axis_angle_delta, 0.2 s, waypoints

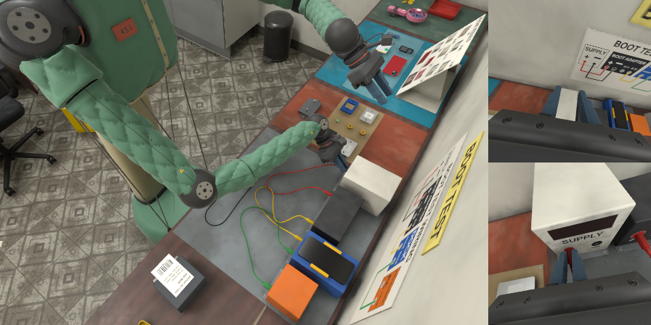R 810 236 56, 72 -7 -69, -9 -100 0, 10. L 826 238 439, 80 -6 -59, -8 -100 0, 32. Base. Camera 827 -510 1058, -30 47 -83, 85 52 -1

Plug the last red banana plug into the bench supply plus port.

right position: 0.1 0.0 0.0; rotation: 0.11 -0.45 0.89 0.5; gripper: 3.2
left position: -0.1 0.0 0.1; rotation: -0.52 -0.86 0.01 0.6
base: 0.0 0.0 0.0
